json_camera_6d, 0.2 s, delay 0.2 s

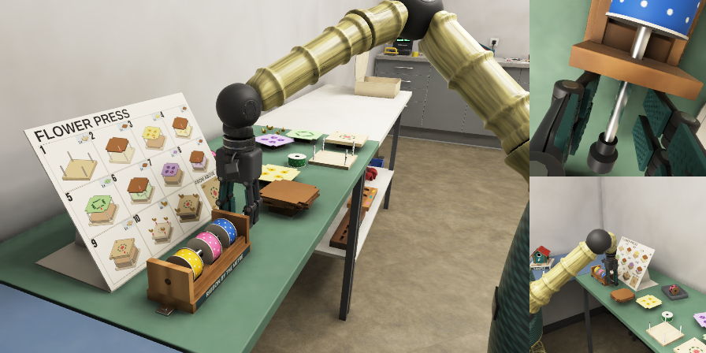R -53 82 873, -2 93 36, -91 -16 37, 43. Camera 447, 2 -93 -36
{"arm": {"position": [-0.053, 0.082, 0.873], "rotation": [-0.408, 0.324, -0.854, -0.913, -0.164, 0.374], "gripper": 0.043}}

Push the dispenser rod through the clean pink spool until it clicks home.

{"arm": {"position": [-0.051, 0.081, 0.880], "rotation": [-0.408, 0.324, -0.854, -0.913, -0.164, 0.374], "gripper": 0.043}}
